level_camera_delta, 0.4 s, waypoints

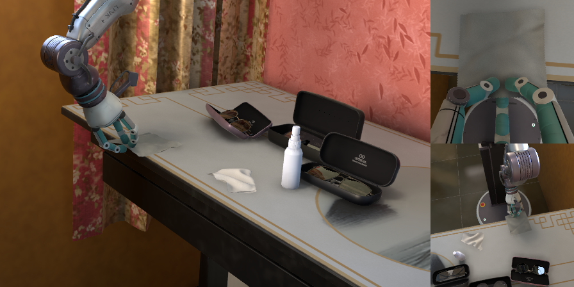R -149 445 1222, 43 82 38, 27 29 -92, 8, tips 0 -11 123, 9 5 123, -9 5 123. Camera 460, 2 34 94, 100 -6 0

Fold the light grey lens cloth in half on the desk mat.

R498484497497500503492t500508500i493496500m507496500
